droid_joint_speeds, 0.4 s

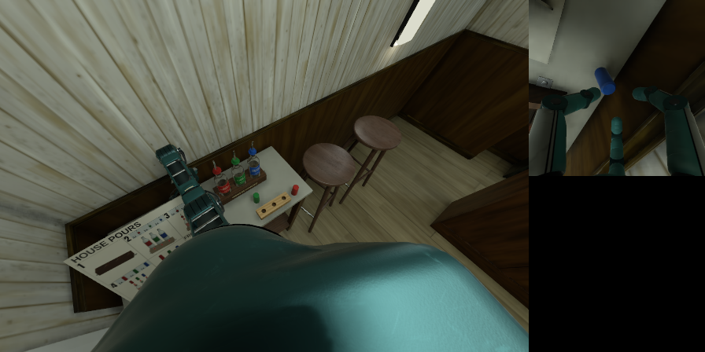R joints -13 40 56 0 -113 0, 607 123 909, 40 9 -91, 89 20 41, 55, tips 0 -36 152, 31 18 152, -31 18 152. Torso joints 757. Base. Camera 92 -28 1636, 47 -22 -85, -41 -91 0

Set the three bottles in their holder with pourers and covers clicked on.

[0.00, 0.11, -0.41, 0.00, 0.23, 0.00, 0.68, 0.000, 0.006, -0.002, -0.013, -0.008, -0.003, 0.012, -0.009, -0.002, 0.000, 0.000, 0.000, 0.000]
